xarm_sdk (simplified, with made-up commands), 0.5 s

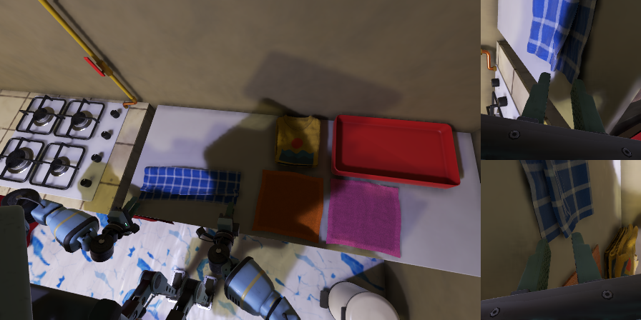R 475 -310 42, 83 5 -55, 55 2 83, 26. L 442 88 41, 83 4 -55, -55 -3 -83, 26. Base. Camera 370 -456 898, 33 15 -93, 16 -98 -11
right.set_servo_cartesian([475.3, -309.6, 42.5, 123.6, -0.4, 93.0])
right.set_gripper_position(201)
left.set_servo_cartesian([442.2, 88.4, 41.2, -123.7, -0.1, -87.4])
left.set_gripper_position(198)
base.move(0.0, 0.0, 0.0)

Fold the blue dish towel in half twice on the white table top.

right.set_servo_cartesian([456.0, -309.8, 72.0, 140.8, -0.3, 92.9])
left.set_servo_cartesian([426.9, 88.3, 69.9, -141.5, 0.1, -87.4])
base.move(0.1, -0.1, 0.0)
